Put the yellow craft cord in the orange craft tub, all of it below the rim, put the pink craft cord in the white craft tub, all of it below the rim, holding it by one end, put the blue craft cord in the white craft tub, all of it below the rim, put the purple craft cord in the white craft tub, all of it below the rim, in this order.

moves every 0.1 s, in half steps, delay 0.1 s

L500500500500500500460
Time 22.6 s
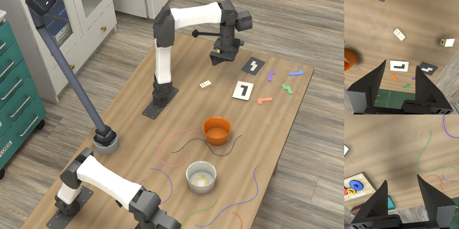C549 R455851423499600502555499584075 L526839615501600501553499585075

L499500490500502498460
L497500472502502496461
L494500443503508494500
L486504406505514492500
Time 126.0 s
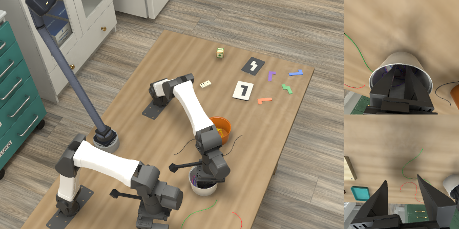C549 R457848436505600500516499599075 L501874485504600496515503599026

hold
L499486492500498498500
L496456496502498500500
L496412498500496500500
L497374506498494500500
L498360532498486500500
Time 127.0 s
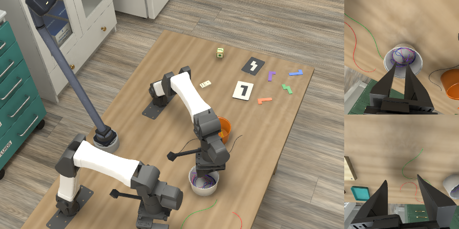C549 R457848436505600500516499599075 L502854487506599492511507599026

L550466668508470501500
L546490670508474503500
L545498656504478500500
L541494625498482498500
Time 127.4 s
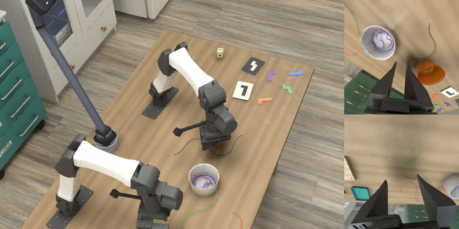C549 R457848436505600500516499599075 L507847511505600498495502600026

L534490594494488495500
L522490555
hold
hold
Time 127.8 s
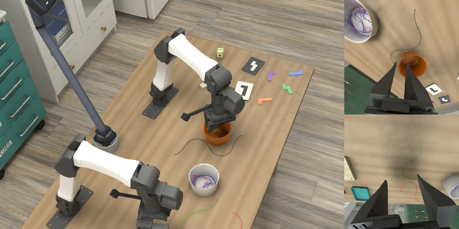C549 R457848436505600500516499599075 L512846528504600500484500599026

hold
hold
hold
hold
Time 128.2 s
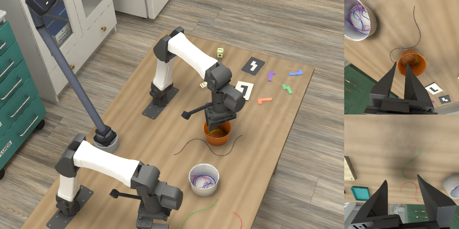C549 R457848436505600500516499599075 L513846529505600499485501599026

hold
hold
hold
hold
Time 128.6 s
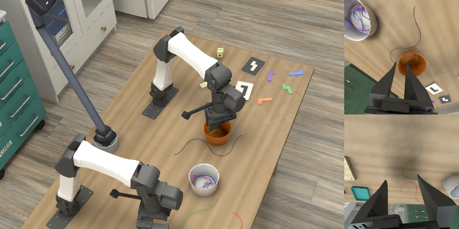C549 R457848436505600500516499599075 L513846529505600499485501599026

hold
hold
hold
hold
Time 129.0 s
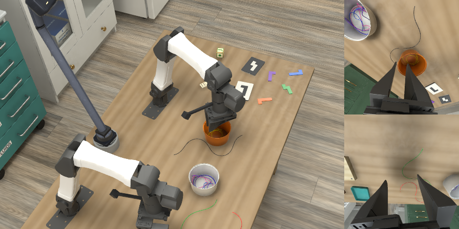C549 R457848436505600500516499599075 L513846529505600499485501599026

done
